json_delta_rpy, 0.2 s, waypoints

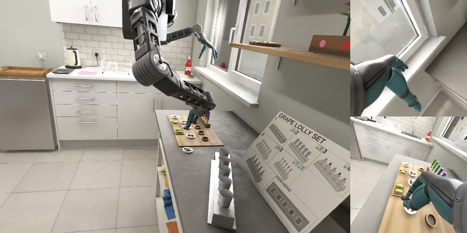R 270 -137 78, -28 -3 -96, -11 99 0, 4, tips 15 33 124, 15 61 126, 7 44 71, -10 41 63. L 323 499 384, 0 0 -100, -100 0 0, 96, tips 15 12 123, 21 -106 124, 4 -106 125, -13 -107 122. Base. Camera 334 -1195 553, -12 92 -37, 98 16 8

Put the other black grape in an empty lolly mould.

{"right": {"position": {"x": 26.2, "y": -44.7, "z": 7.3}, "rotation": {"roll": 0.8, "pitch": -7.7, "yaw": -5.5}, "grip": 0.00, "thumb": {"thumb_x": 0.0, "thumb_y": 4.2, "thumb_z": -0.9}, "index": {"index_x": 0.5, "index_y": -3.9, "index_z": -1.1}, "middle": {"middle_x": -0.5, "middle_y": 0.0, "middle_z": -1.4}, "ring": {"ring_x": 0.0, "ring_y": 0.0, "ring_z": -0.5}}, "left": {"position": {"x": 0.1, "y": 0.0, "z": -0.1}, "rotation": {"roll": 0.1, "pitch": 0.0, "yaw": 0.0}}, "base": {"forward": 0.0, "left": 0.1, "turn_left": 0.0}}
